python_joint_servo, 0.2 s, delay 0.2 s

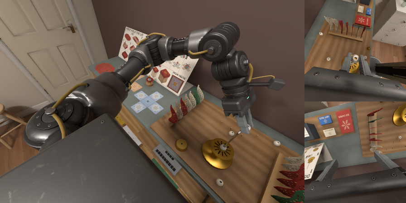R joints 133 -8 123 79 74 47 -155, 563 -386 348, 0 0 -100, 0 100 0, 110. L joints 91 24 -70 111 -69 10 -91, 471 -9 259, -2 -64 -77, -100 4 0, 23. Torso joints 757. Base. Camera 105 59 594, 48 50 -72, 72 -69 0
right.servo_j([2.325, -0.132, 2.149, 1.375, 1.298, 0.816, -2.704])
right.gripper.move(0.110)
left.servo_j([1.584, 0.426, -1.218, 1.935, -1.199, 0.182, -1.580])
left.gripper.move(0.023)
torso.move(0.757)
base.move(0.000, 0.000, 0.000)

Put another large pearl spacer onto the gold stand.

right.servo_j([2.325, -0.133, 2.148, 1.377, 1.297, 0.815, -2.705])
left.servo_j([1.571, 0.433, -1.222, 1.945, -1.195, 0.176, -1.584])
left.gripper.move(0.001)
base.move(0.000, 0.000, -0.001)
